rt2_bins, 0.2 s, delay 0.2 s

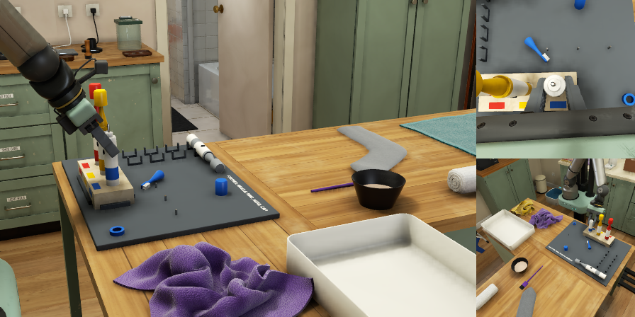R 351 408 125, 54 3 -84, 6 -100 0, 26. Base. Camera 142 -773 524, 36 87 -34, 92 -38 0

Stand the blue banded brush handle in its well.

0 128 128 128 128 128 128 255 128 128 128
